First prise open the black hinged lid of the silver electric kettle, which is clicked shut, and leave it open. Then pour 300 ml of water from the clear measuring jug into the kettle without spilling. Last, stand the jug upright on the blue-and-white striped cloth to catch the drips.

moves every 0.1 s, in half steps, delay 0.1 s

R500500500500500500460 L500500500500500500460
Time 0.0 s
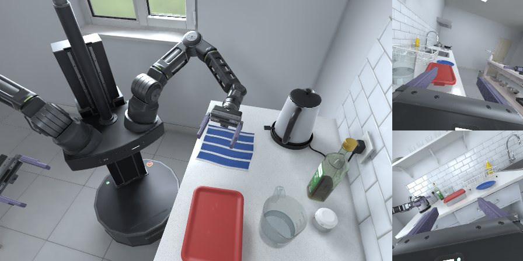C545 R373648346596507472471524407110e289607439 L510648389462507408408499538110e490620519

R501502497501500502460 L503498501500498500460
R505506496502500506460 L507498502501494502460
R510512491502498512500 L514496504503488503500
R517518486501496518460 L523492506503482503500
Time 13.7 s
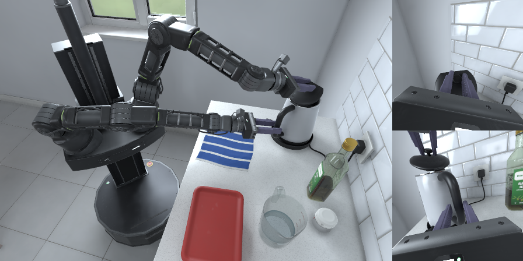C545 R578663420599512501501499400036e428636410 L599622435590531532527520406024e467578454

R499486502501500496500 L445480471519478500500
R498492501501500496500 L448490474515478500500
R497494503 L460498479510484499500
L473504487504490501520
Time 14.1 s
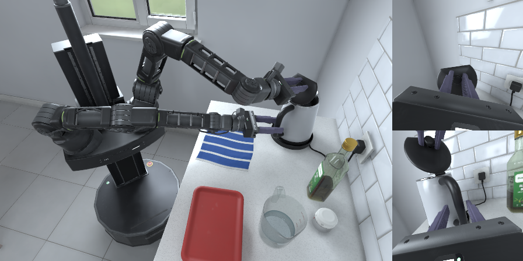C545 R578661421600509501501500400048e428637410 L589618429584524549541532415024e464580443

L486502496502494499500
hold
hold
L496498501
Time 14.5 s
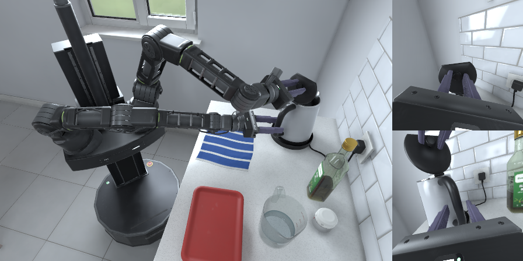C545 R578661421600509501501500400048e428637410 L587619428582523553544533417034e463582439

hold
hold
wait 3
L499500503
hold
